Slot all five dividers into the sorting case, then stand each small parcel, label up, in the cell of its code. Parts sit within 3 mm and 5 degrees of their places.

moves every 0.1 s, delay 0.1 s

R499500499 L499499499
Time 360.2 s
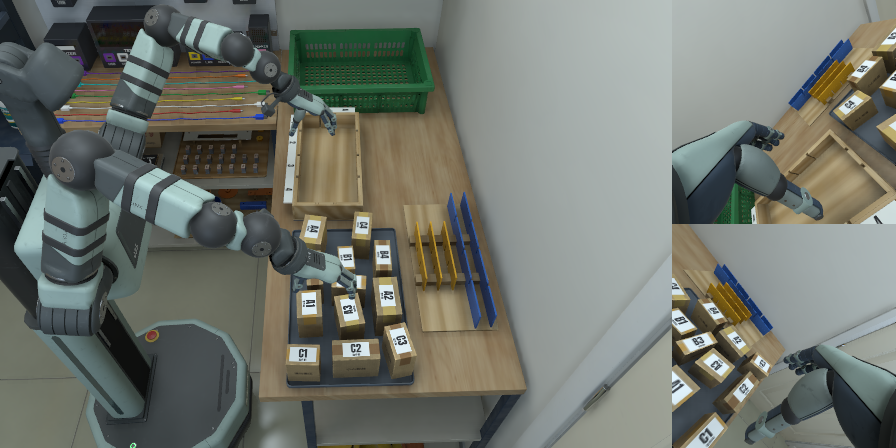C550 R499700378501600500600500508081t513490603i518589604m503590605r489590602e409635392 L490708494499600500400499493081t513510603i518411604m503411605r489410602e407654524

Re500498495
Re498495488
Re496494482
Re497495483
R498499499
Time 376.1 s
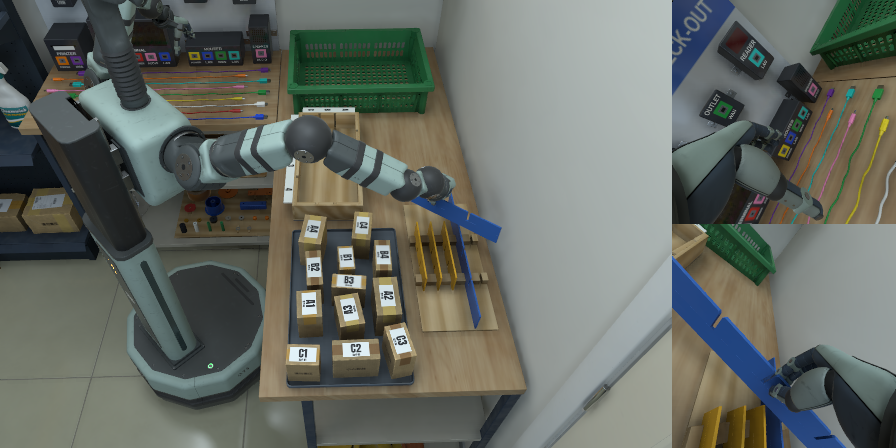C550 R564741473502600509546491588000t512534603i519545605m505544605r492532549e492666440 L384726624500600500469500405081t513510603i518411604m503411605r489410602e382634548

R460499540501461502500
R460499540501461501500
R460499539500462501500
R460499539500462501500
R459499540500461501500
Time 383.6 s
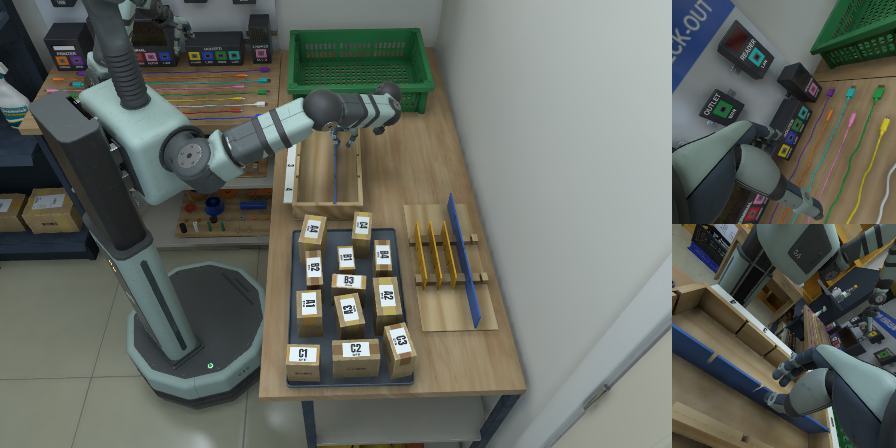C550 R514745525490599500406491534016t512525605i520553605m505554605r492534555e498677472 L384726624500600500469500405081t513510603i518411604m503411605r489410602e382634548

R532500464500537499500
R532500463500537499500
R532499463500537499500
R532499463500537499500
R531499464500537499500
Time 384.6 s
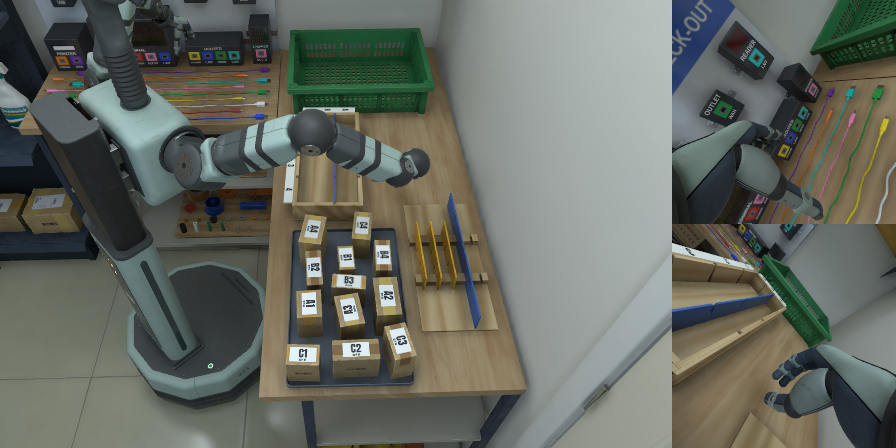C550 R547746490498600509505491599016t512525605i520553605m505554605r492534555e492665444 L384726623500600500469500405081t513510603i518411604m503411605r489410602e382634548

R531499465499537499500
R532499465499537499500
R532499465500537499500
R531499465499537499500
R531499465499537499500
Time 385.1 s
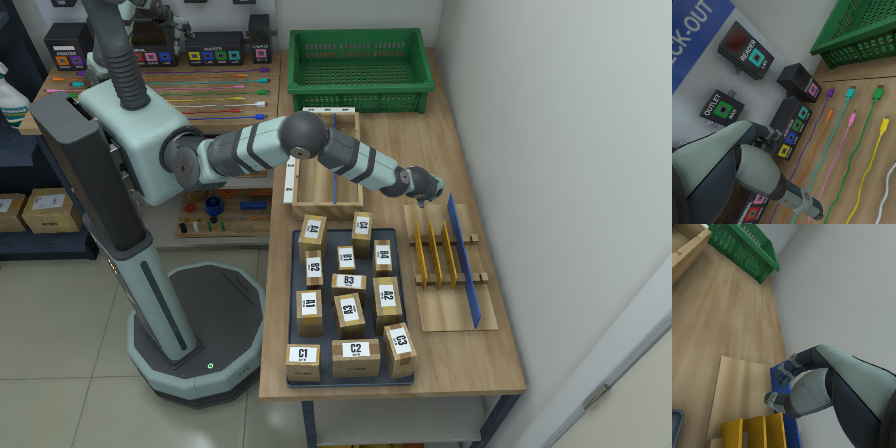C550 R566746469505600508571491570016t512525605i520553605m505554605r492534555e489662439 L384726624500600500469500405081t513510603i518411604m503411605r489410602e382634548

R531499465499537499500
R531498467499536499500
R529498469499534500500
R522499476499526500500
R514501483499518500500
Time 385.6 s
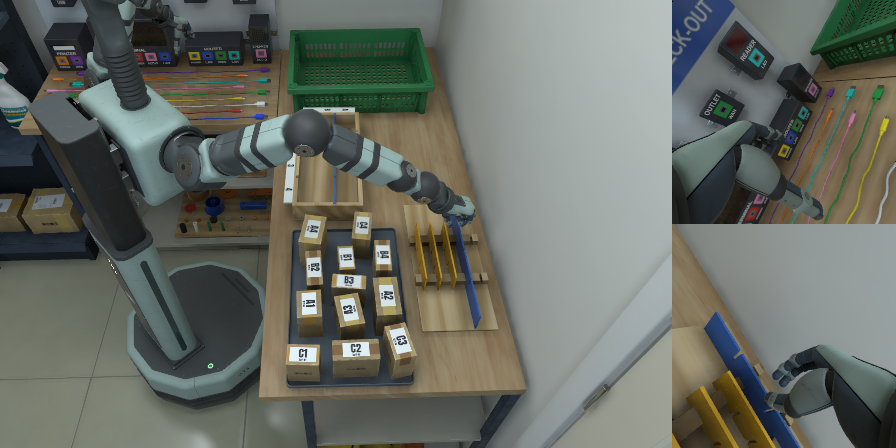C550 R581745453508600503598491520016t512525605i520553605m505554605r492534555e491664442 L384726624500600500469500405081t513510603i518411604m503411605r489410602e382634548

R506507491500509499500
R501513497500503499500
R499517500
R499516500
R498511500500500500500
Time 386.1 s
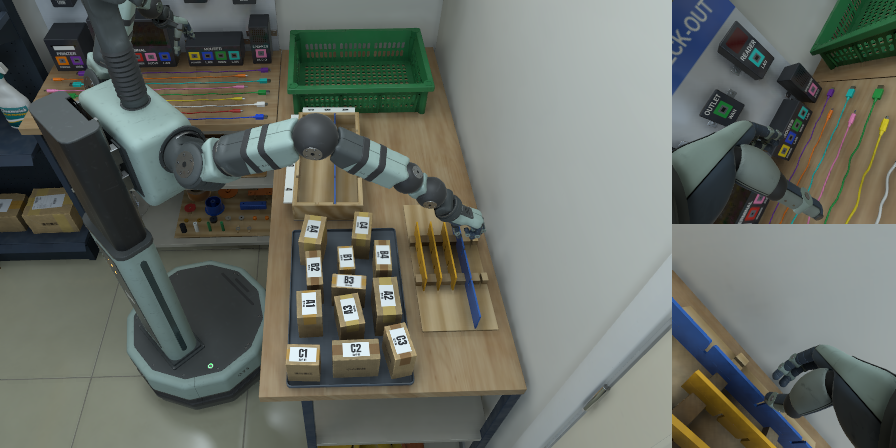C550 R585752448509600501600491503016t512525605i520553605m505554605r492534555e495670445 L384726623500600500469500405081t513510603i518411604m503411605r489410602e382634548

hold
hold
hold
hold
hold
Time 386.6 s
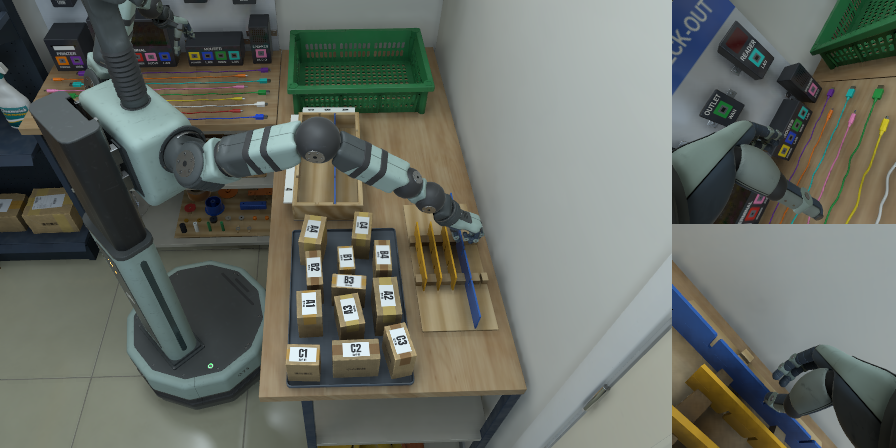C550 R585754448509600501600491503016t512525605i520553605m505554605r492534555e495671445 L384726624500600500469500405081t513510603i518411604m503411605r489410602e382634548

hold
R498498501
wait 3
R500503499
R500508499
R499515499
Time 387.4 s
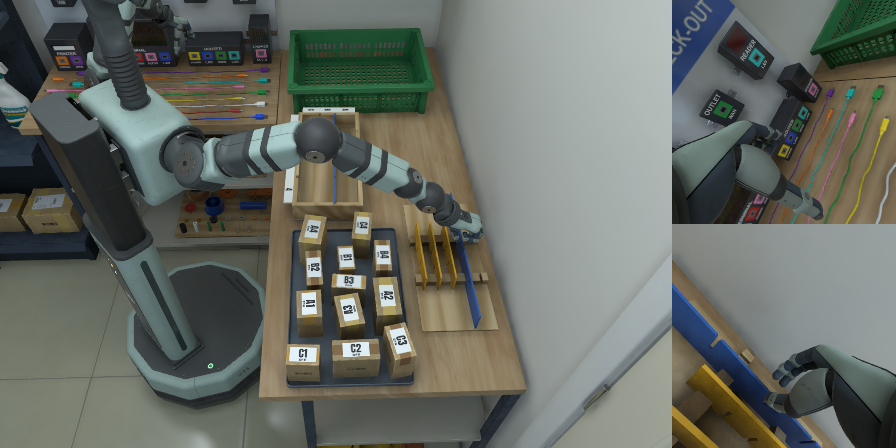C550 R585754448509600501600491503016t512525605i520553605m505554605r492534555e495671445 L384726624500600500469500405081t513510603i518411604m503411605r489410602e382634548

R499517500
R499516500
R498512500
R498506500
hold
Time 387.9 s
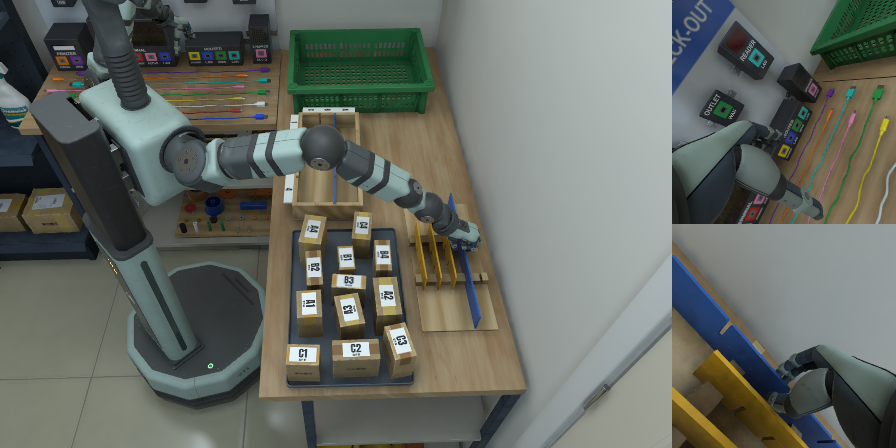C550 R585763448509600501600491503016t512525605i520553605m505554605r492534555e498676445 L384726624500600500469500405081t513510603i518411604m503411605r489410602e382634548

hold
hold
Rt500504500i500496500m500497500
Rt500506500i500495500m500496500
Ri500494500m500495500
Rt500505500i500494500m500495500
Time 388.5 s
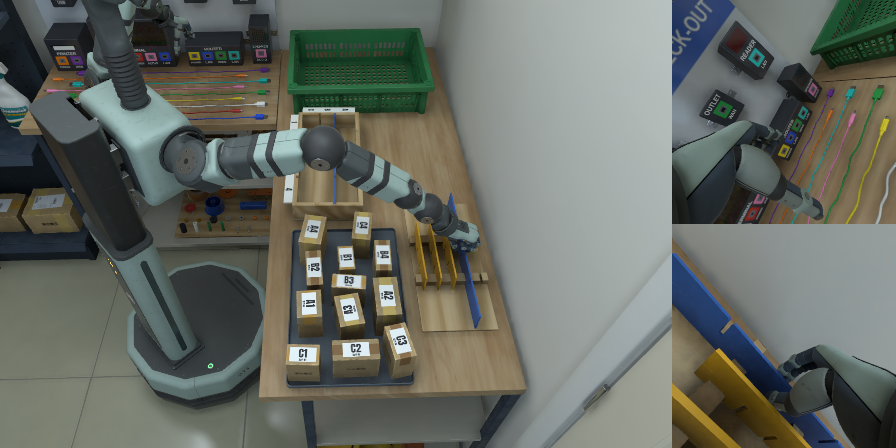C550 R586763448509600501600491503009t512529605i520550606m505551605r492534555e498677445 L384726624500600500469500405081t513510603i518411604m503411605r489410602e382634548

Rt500505500i500494500m500495500
Rt500505500i500494500m500495500
Rt500501500i500498499m500495500
Rt500503499i500496499m500499500
Rt502517493i498491496m500494496r500500499
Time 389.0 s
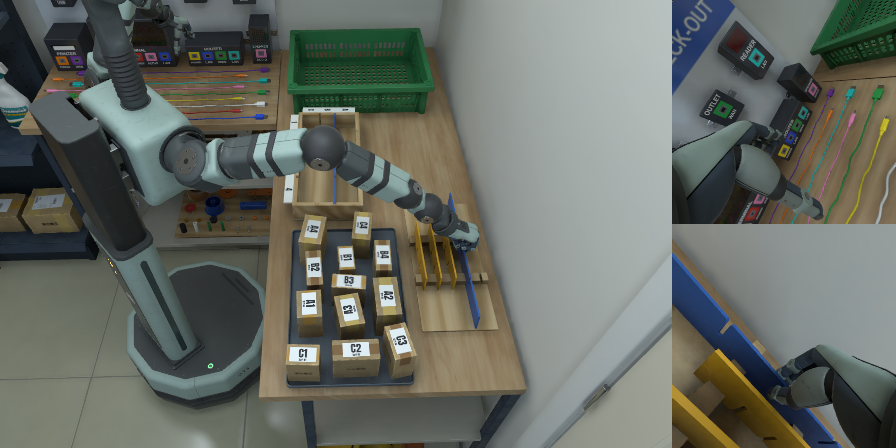C550 R586762448509600501600491503001t512532605i520545606m505546606r492534555e498676445 L384726624500600500469500405081t513510603i518411604m503411605r489410602e382634548

Rt504531484i496485493m499489492r500500497
Rt506538476i494480489m499484489
hold
R498494500t506536477r500500498
R499486500r500500498
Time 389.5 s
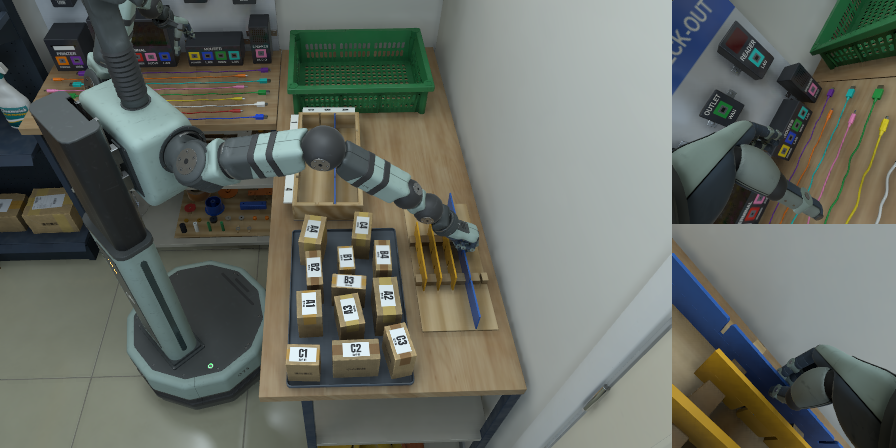C550 R586763448509600501600491503000t512534604i520544606m504545604r492534553e498677445 L384726624500600500469500405081t513510603i518411604m503411605r489410602e382634548

R499473500t506535478r500500498e494486497
R498459500e490479497
R498457500r500500498e489478499
R498466500e492484501
R499479500e496492501
